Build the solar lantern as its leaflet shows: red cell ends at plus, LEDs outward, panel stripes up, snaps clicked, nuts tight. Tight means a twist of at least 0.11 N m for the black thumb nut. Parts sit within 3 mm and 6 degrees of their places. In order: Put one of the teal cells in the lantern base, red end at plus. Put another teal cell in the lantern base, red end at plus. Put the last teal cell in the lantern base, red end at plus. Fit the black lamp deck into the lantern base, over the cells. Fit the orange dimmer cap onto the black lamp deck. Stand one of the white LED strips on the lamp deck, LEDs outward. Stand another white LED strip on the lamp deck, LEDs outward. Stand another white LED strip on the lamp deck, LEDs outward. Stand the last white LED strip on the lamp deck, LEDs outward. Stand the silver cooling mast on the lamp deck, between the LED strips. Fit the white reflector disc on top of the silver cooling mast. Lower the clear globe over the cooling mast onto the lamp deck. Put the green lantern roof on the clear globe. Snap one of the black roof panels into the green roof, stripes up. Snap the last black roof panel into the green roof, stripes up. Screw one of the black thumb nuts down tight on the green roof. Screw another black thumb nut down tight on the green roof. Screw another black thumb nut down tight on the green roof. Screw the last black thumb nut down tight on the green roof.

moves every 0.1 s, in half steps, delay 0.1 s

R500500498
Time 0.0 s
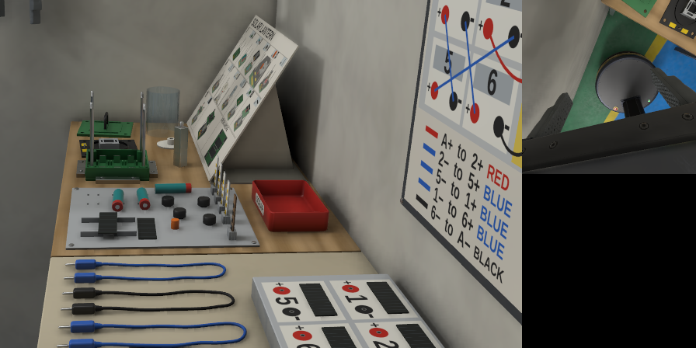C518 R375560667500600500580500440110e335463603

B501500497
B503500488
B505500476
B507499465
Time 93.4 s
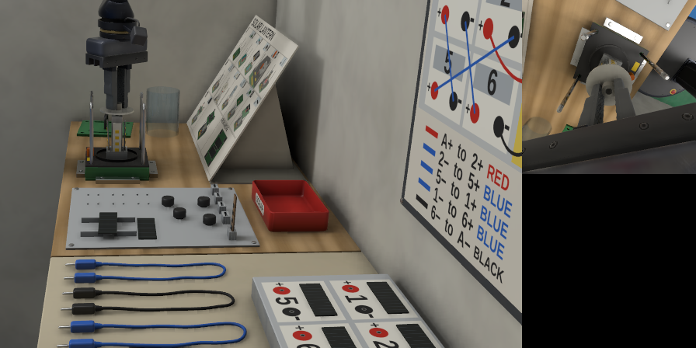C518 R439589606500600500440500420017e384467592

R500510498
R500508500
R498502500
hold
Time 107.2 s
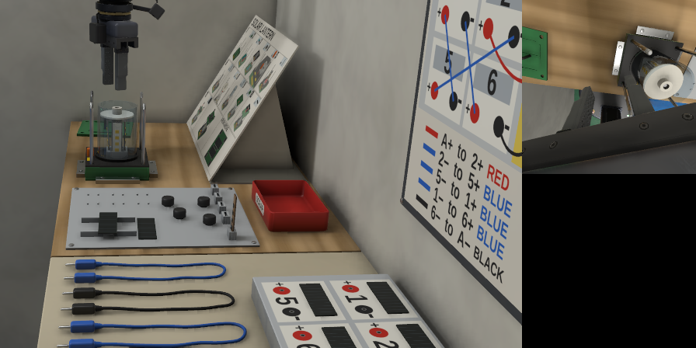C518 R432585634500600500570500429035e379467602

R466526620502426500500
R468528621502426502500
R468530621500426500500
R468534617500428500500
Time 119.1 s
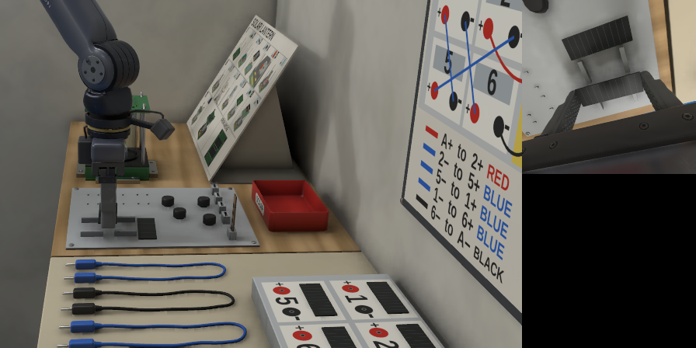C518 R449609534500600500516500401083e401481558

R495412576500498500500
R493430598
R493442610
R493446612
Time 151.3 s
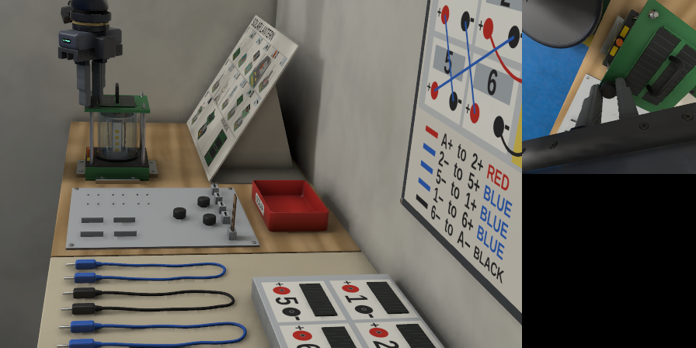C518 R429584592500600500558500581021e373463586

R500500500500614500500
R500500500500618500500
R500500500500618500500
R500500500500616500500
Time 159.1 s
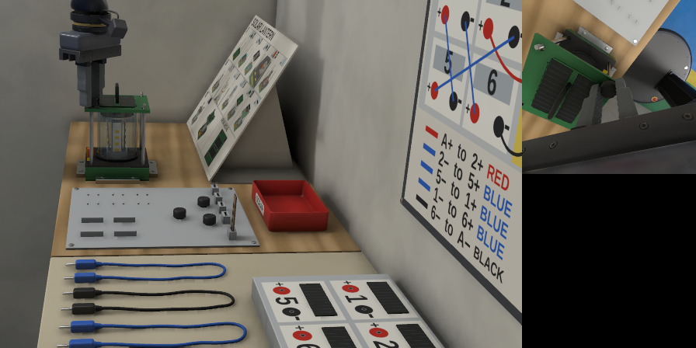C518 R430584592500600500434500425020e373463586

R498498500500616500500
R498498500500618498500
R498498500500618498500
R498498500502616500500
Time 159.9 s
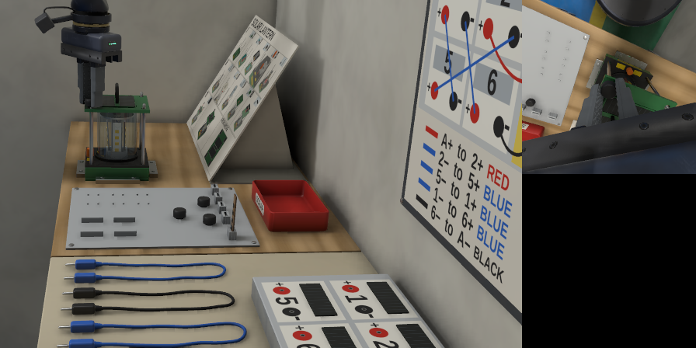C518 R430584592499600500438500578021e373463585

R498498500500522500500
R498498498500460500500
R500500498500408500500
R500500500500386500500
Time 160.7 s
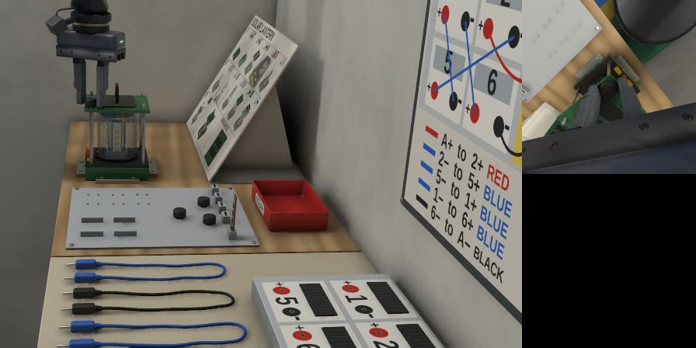C518 R430584592500600500400500501027e373463585

R498498500500384500500
R498500500500382500500
R500500500500384500500
R500500498500384500500
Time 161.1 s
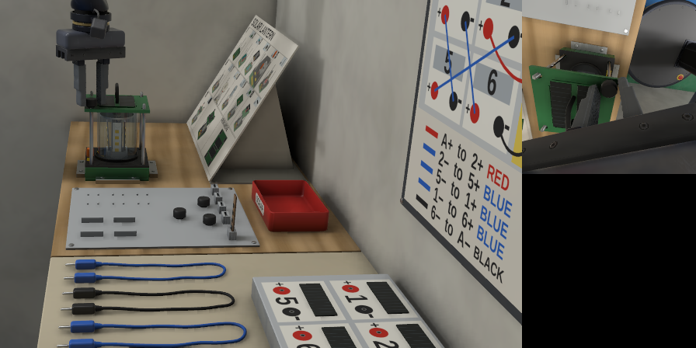C518 R430584592500600500427500431027e373463585

R500498500500384500500
R498498500500382500500
R500500500500382500500
R498500498500384500500
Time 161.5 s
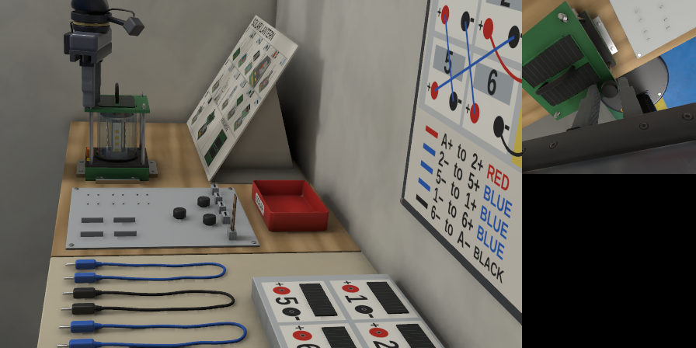C518 R430584592500600500507500400027e373463585

R500500500500382500500
R498498500500382500500
R500500500500382500500
R498500498500384500500
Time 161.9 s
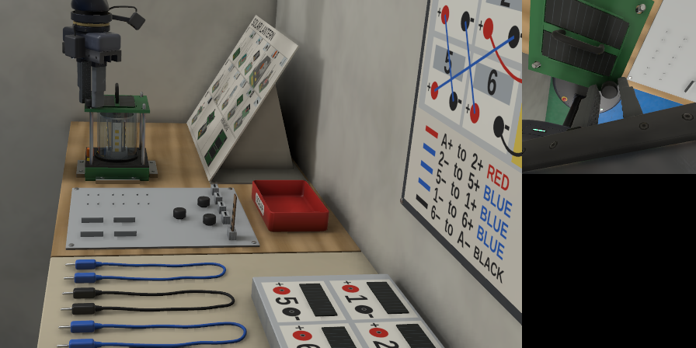C518 R430584592499600500587501450027e373463585

R500500498500382498500
R498498500500382498500
R498498500498382500500
R500500498498384500500
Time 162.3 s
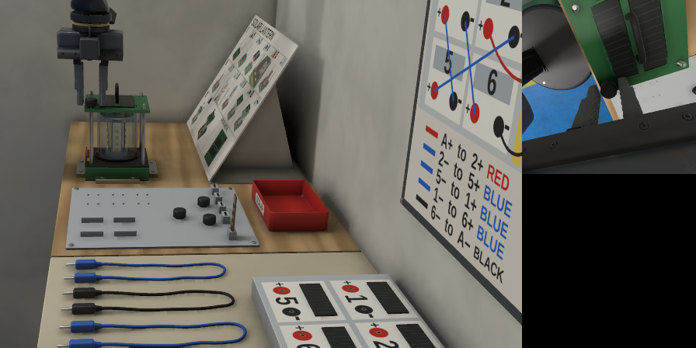C518 R429584592500600500594500534027e373463586

R500500498500390500487
R500500500500428500500
R498498500500478500478
R500498500500540500500
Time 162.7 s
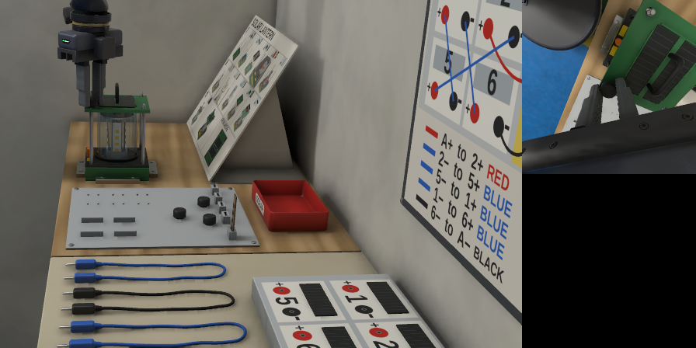C518 R429584592500600500554500584021e373463586

R500500500500588500500
R500500500500610500500
R500500500500616498500
R500500500500614498500
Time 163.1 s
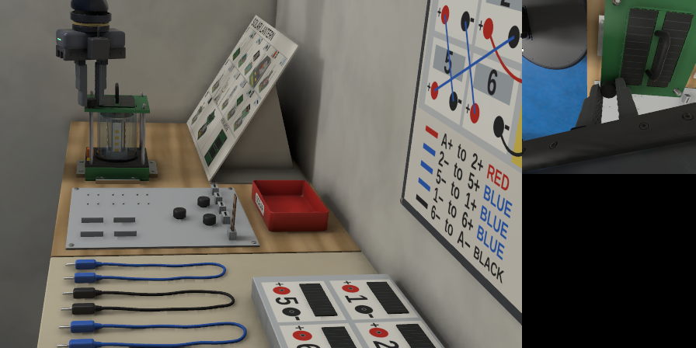C518 R429584592500600500594500535020e373463586

R500500500502614500500
R500500500502614500500
R500500500500614500500
R500500500500614500500
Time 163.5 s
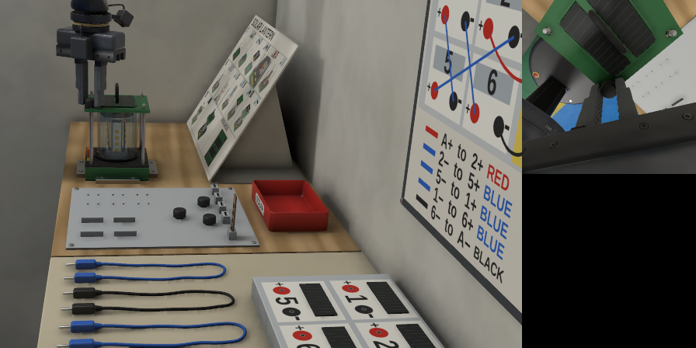C518 R429584592500600500588500452020e373463586

R500500500500612498500
R500500500500614498500
R500500500502614500500
R500500500502614500500
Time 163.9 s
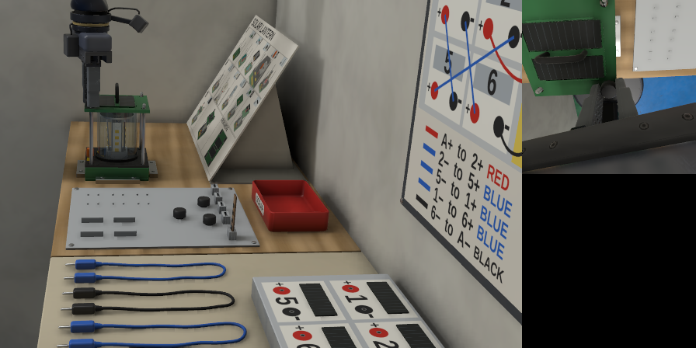C518 R429584592500600500522500402020e373463586

R500500500500614498500
R500500498500614498500
R500500498500614500500
R500500498500614500500
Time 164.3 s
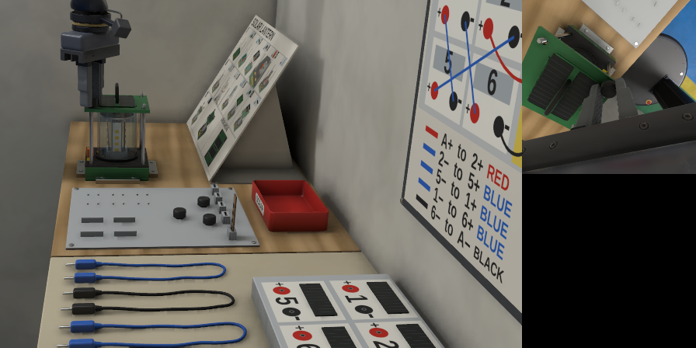C518 R429584592500600500441500419020e373463586

R500500500500614498500
R500500500500614498500
R500500500500612500500
R500500500500594500500
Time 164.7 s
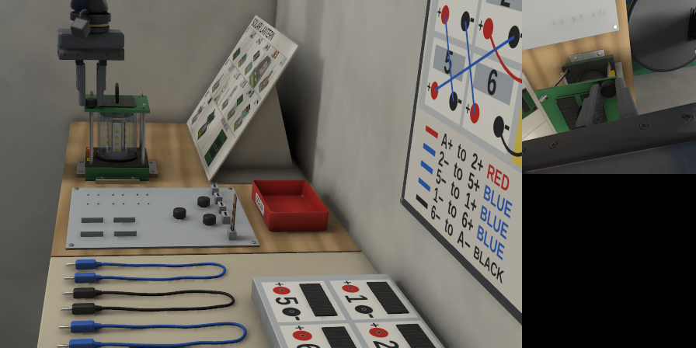C518 R430584592500600500402500481020e373463586

R500498500500576498500
R500500500500568498500
R500500498500562500500
R500500498500540500500
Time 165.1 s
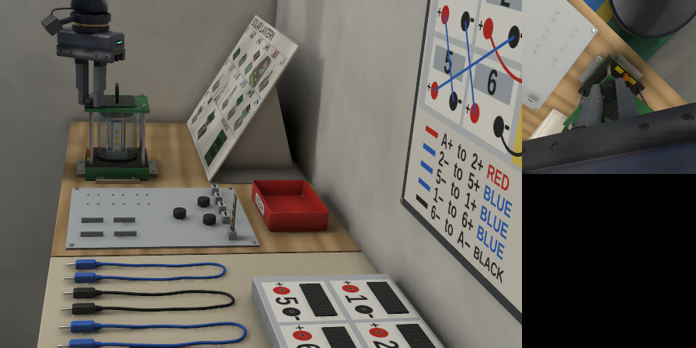C518 R429584592500600500409500541020e373463586

hold
hold
hold
hold
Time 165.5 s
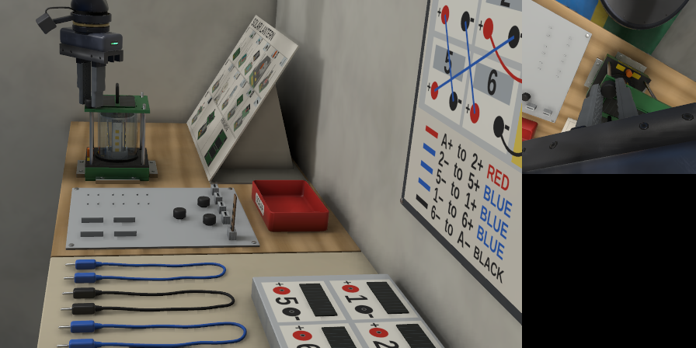C518 R429584592500600500417500556020e373463586

hold
R500498500500502498510
R500498500500502498509
R498500498500500500500
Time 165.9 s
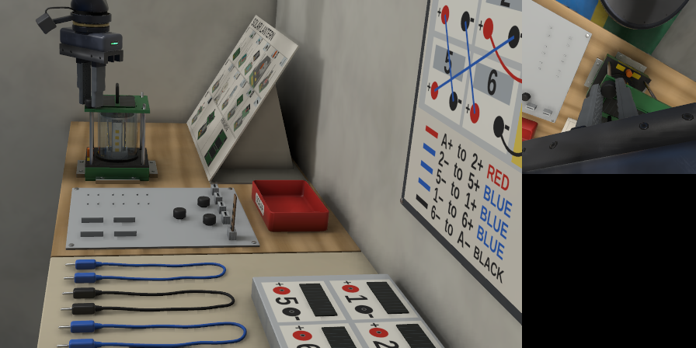C518 R430584592500600500418500557028e373463586

hold
hold
hold
hold
R500472498500498500500
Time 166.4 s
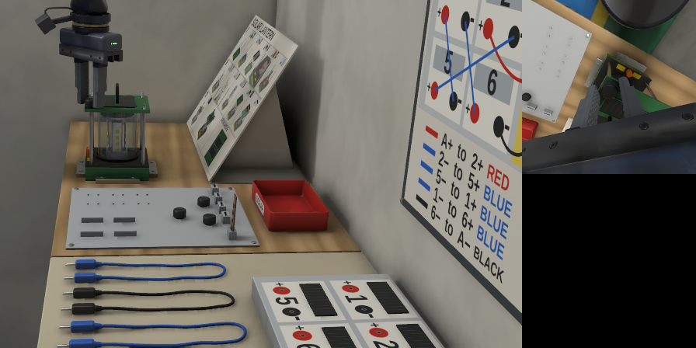C518 R429584592500600500418500557029e373463585

R505446495500490500505
R522446477500460500500
R540468460500428500500
R552498449500412502500
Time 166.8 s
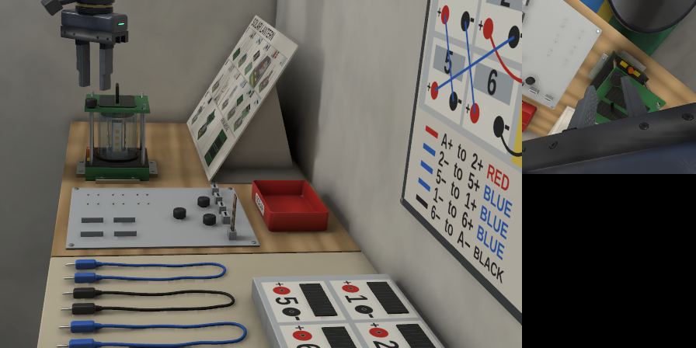C518 R433575589500600500408500538034e368461584

R554522448500406502500
R555534446500402500500
R552534447500402498500
R555536446498402498500
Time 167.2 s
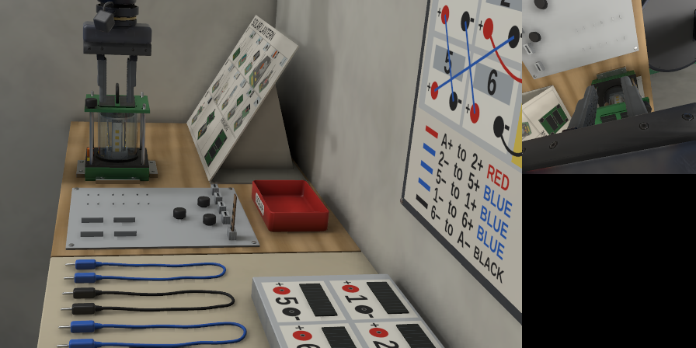C518 R446581576500600501408500461034e383466580

R555536446498402500500
R552534447498404500500
R554534448500402500500
R554534450500402500500
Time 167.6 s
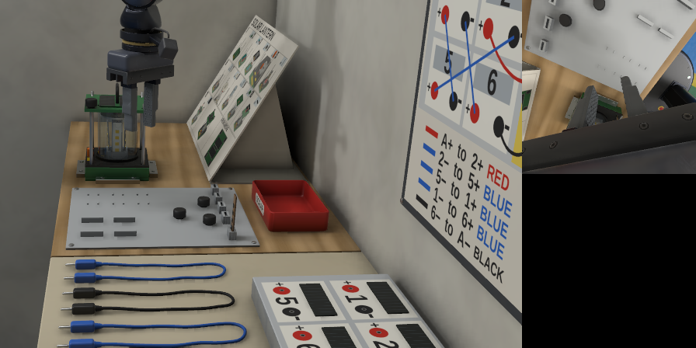C518 R458588565499600500457500410034e396473575

R554536448500402498500
R552538447498404498500
R550544449498406498500
R543560456500420500500
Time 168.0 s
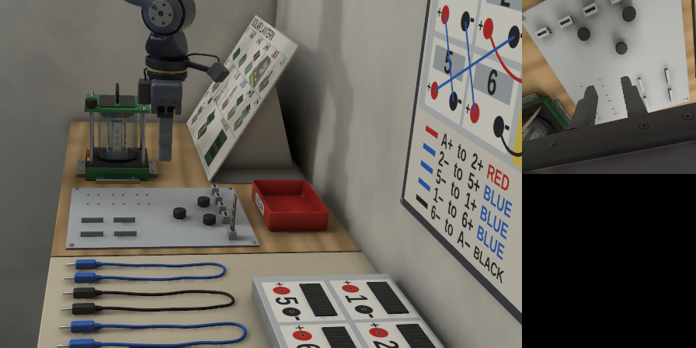C518 R470597553500600500528500404034e408483568

R535574467500436500500
R519568481498462498500
R505548493498486498500
R498524500
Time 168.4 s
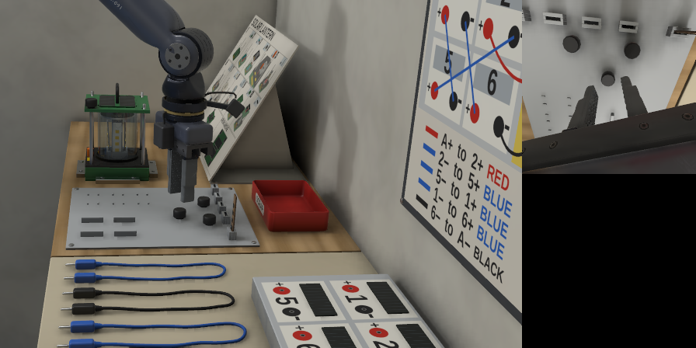C518 R475611548500600500556500417034e416494564

hold
hold
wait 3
R498500502
hold
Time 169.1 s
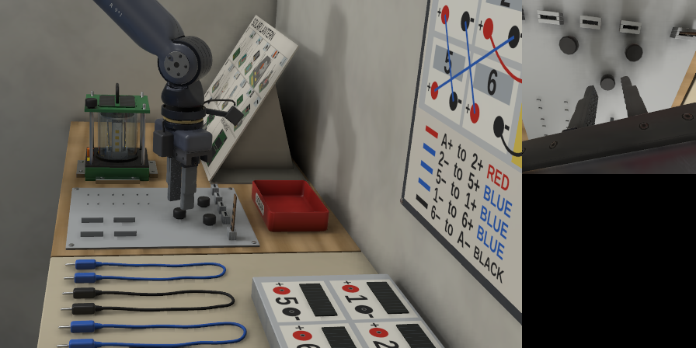C518 R475612548500600500556500417034e417494564

hold
R498498500
hold
R498500500500498500496
R500510502
R500520502
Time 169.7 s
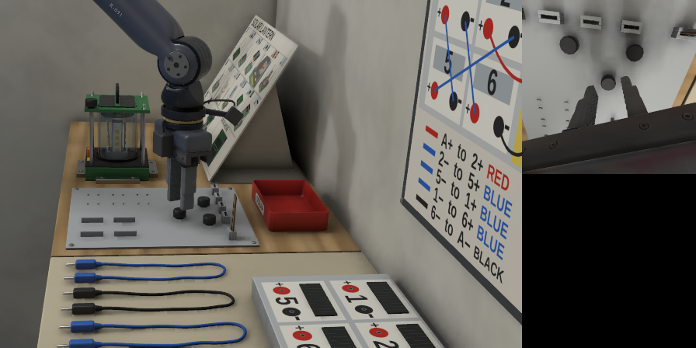C518 R475613549500600500557500418030e417495564

R498520502
R498516500
R498510500
hold
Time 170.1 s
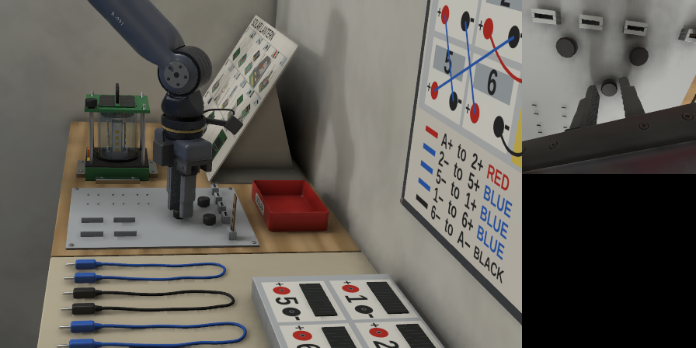C518 R475617549500600500557500418030e419497564

hold
R498498500500500500470
hold
hold
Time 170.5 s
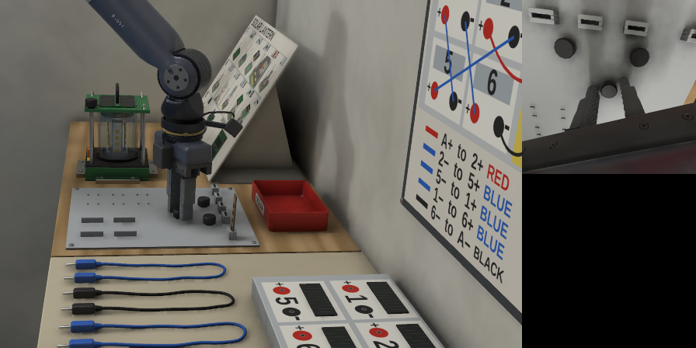C518 R475617549500600500557500418027e419497564

hold
hold
hold
R498474502500498500500
R497446508500492500500
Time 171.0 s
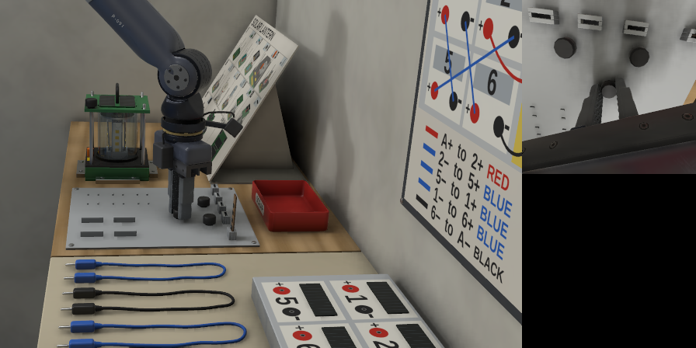C518 R475616549500600500557500418021e418496564

R488424526500472500500
R479416547500450500500
R471424569500430500500
R465436582500416500500
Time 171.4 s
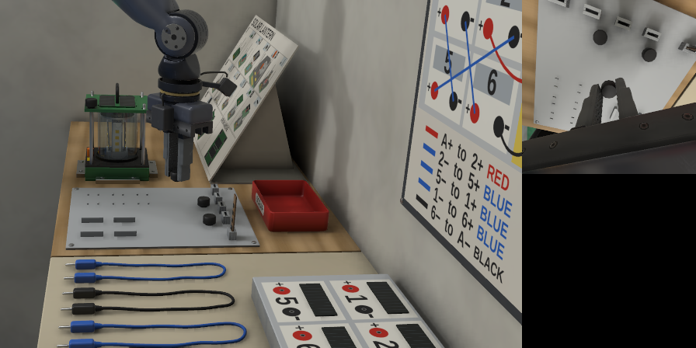C518 R471599558500600500581500442021e409484571

R463446587500410502500
R465450588500408502500
R465450588502406500500
R465450586502410500500
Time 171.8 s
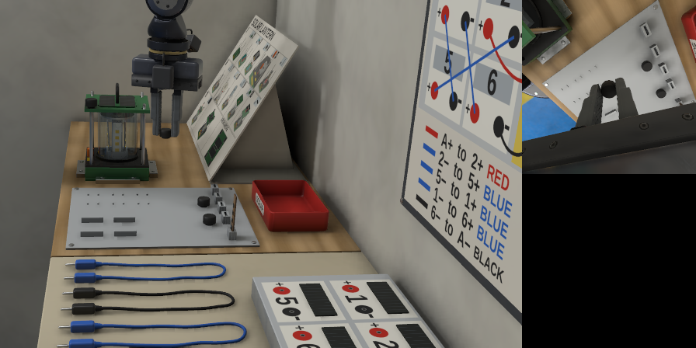C518 R464588578500600500600500508021e399475580

R463450585500410500500
R463450587500408500500
R465450586500408502500
R465450586500410502500
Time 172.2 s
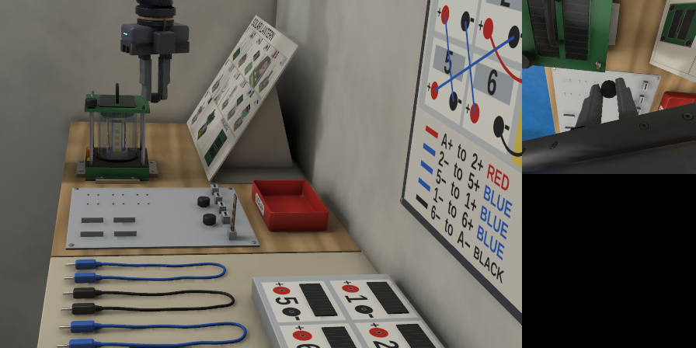C518 R457579594500600499578500563021e390470586

R465450586502410500500
R465454584502410500500
R468482578502418500500
R474514567500430502500
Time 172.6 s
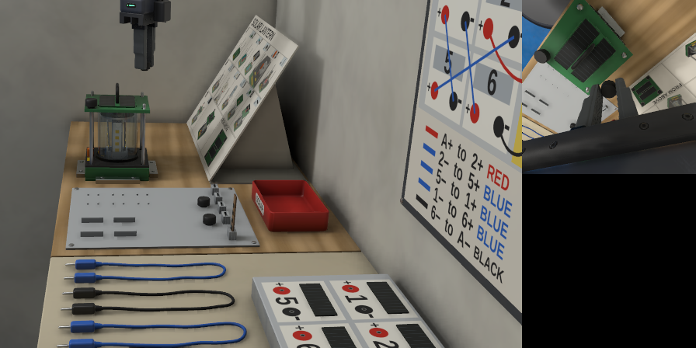C518 R450569612500600500522500598021e381466592

R484532538500456500500
R494536513502484500500
R498524500502498500500
hold
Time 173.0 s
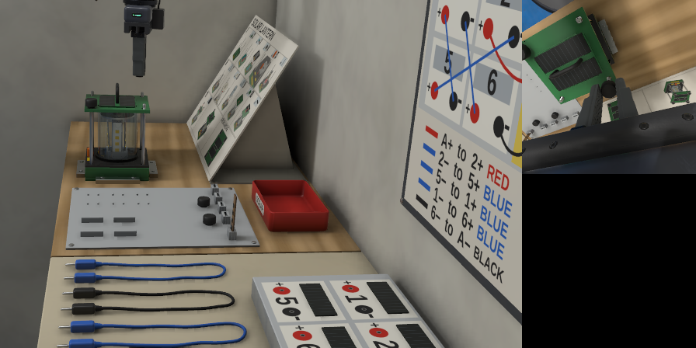C518 R447576620500600500495500600021e382467596

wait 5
R500500498
hold
hold
R498498498
R498502498
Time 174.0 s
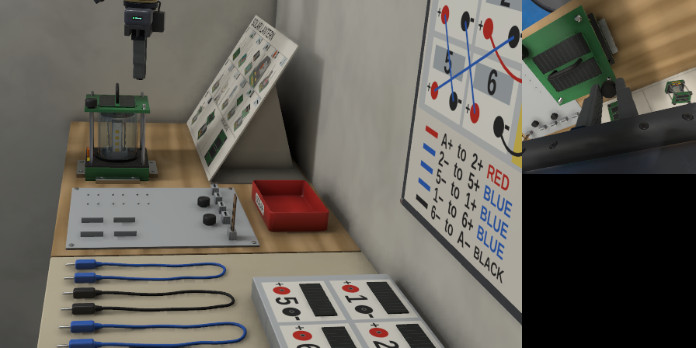C518 R447576620500600500495500600021e383467596

R505518497
R509536495
R509536495
R502524498
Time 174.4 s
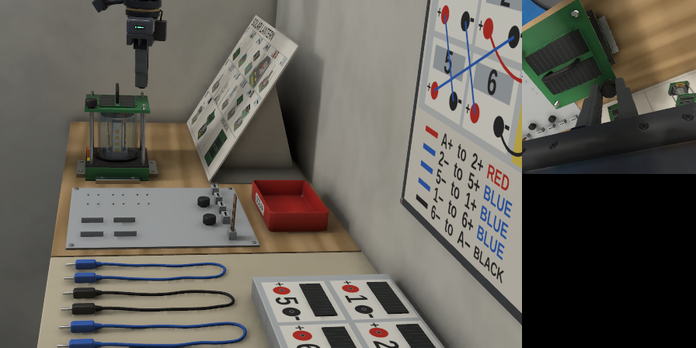C518 R448582619500600500495500600021e387469597

R498510500
R498504498
hold
hold
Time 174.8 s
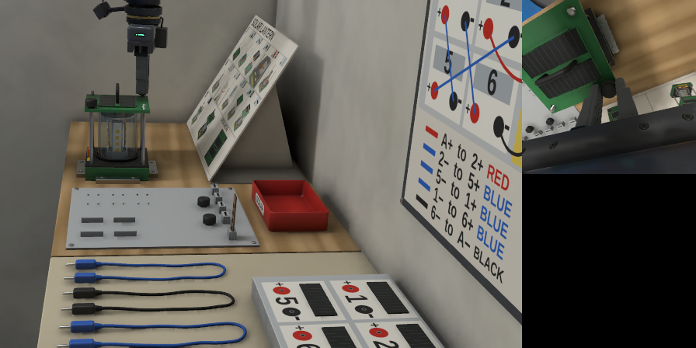C518 R448583619500600500495500600021e388470597

hold
R498500498500548500504
R498500498500596500500
R498500498500612500500
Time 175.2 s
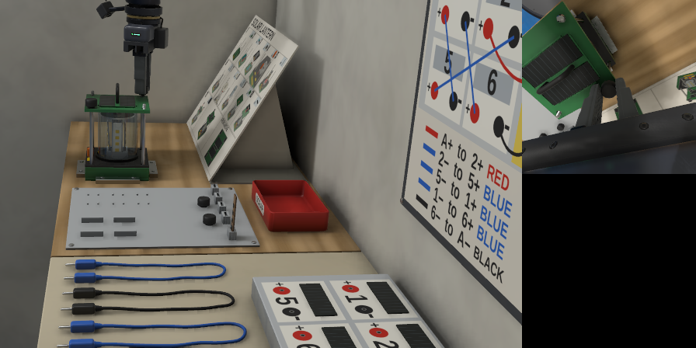C518 R448583619500600500520500598021e388470597

R498500498500614500500
R499500496500614500500
R499500496500616500500
R499500496500616500500
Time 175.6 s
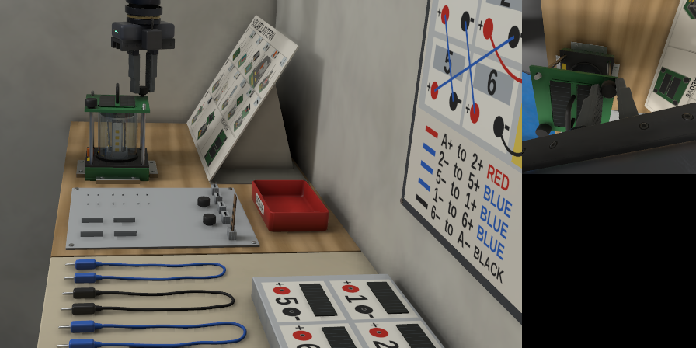C518 R448583619500600500592500540021e388470597

R499500496500616500500
R497500495500616500500
R497500495500616500500
R496500497500616500500
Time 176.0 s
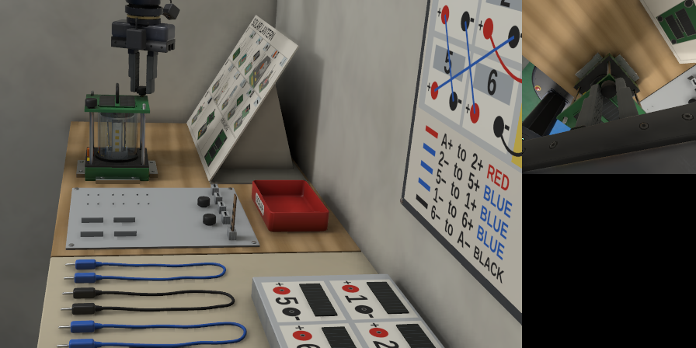C518 R448583619500600500594500466021e388470597

R498500498500616500500
R498500498500616500500
R498500498500616500500
R498500498500616500500
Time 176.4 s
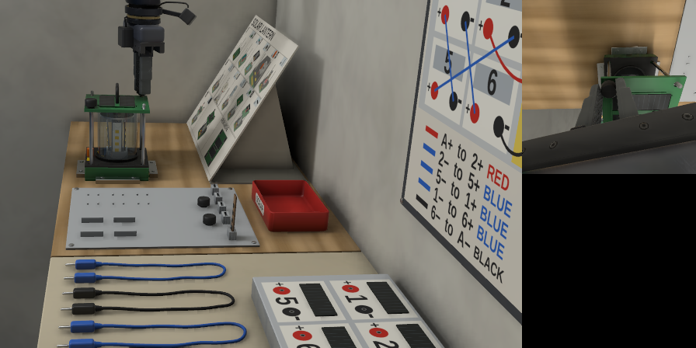C518 R448583619500600500535500406021e388470597

R498500498500616500500
R498500498500616500500
R498500498500616500500
R498500498500616500500
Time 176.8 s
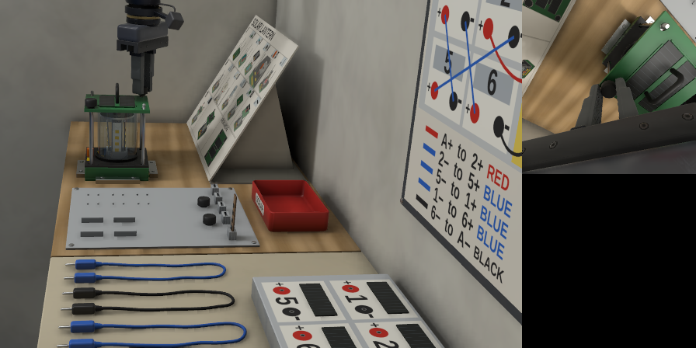C518 R448583619500600500442500419021e388470597

R498500498500616500500
R498500498500616500500
R498500500500616500500
R498500500500616498500
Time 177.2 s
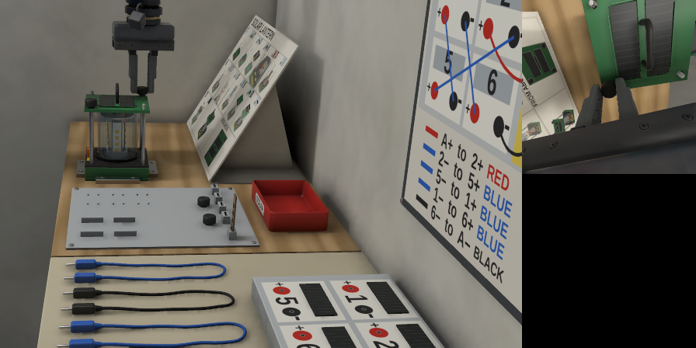C518 R448583619500600500402500481021e388470597

R500500498500616498500
R500500498502614500500
R500500498500608500510
R500500498500572500507
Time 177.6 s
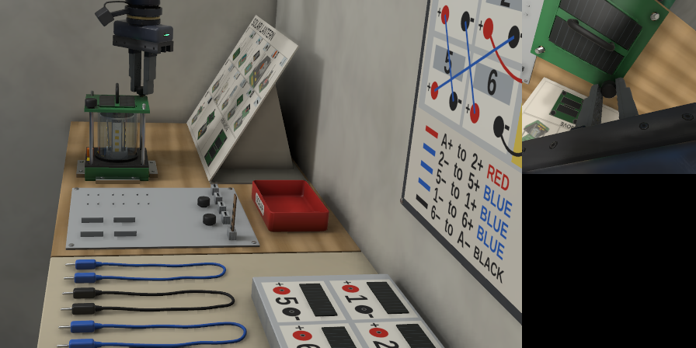C518 R448583619499600500422499562021e388470597

R500500498500522498500
R498500498500460498500
R498498500500408500500
R498498500500386500500
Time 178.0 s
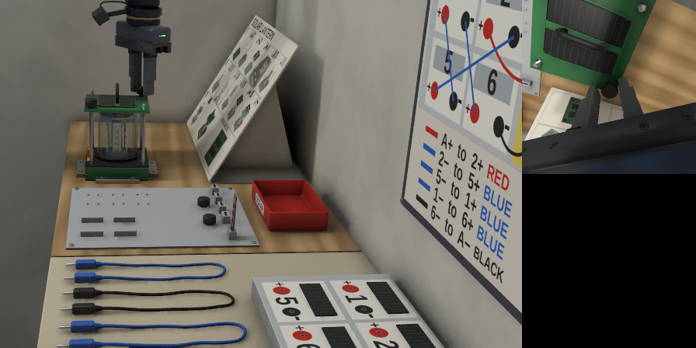C518 R448584619500600500415500552028e388470597

R498500500500382500500
R498500498500384500500
R500498498500382500500
R500498498500384500500
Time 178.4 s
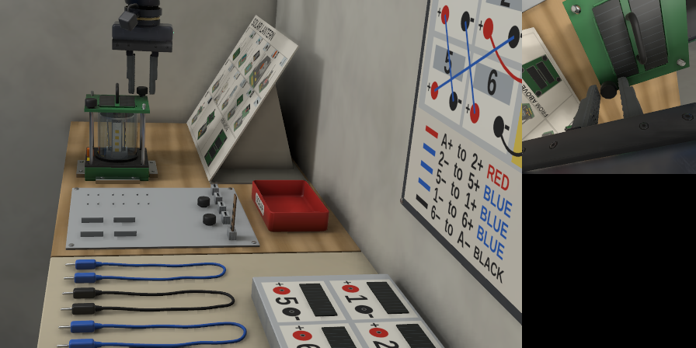C518 R448584619500600500405500467028e388470597

R500498500500384500500
R498500500500382500500
R498500500500382500500
R498500498500382500500
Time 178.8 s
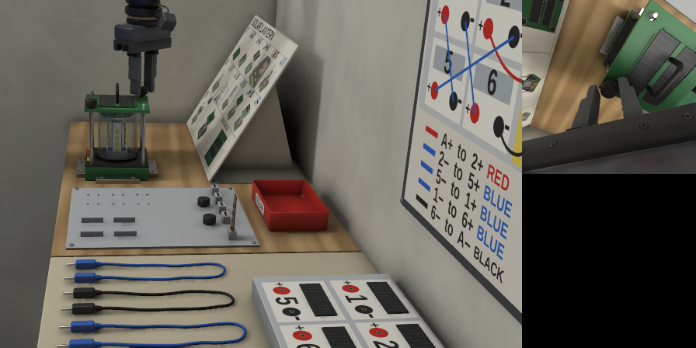C518 R448584619500600500464500407028e388470597

R500498498500382500500
R500498498500384500500
R498498500500384500500
R498500500500384500500
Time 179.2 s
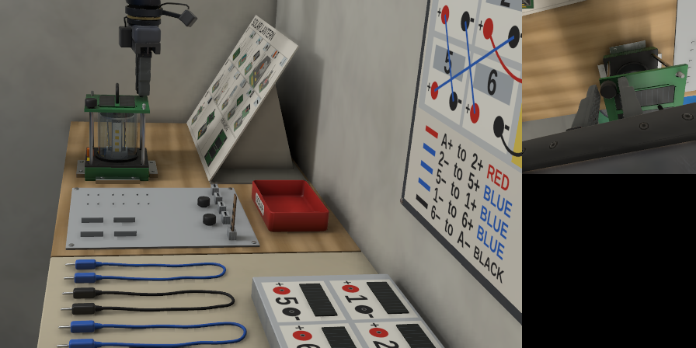C518 R448584619499600500549501413028e388470597

R498500500500382498500
R498500498500382498500
R498498498498382500500
R498498498498382500500
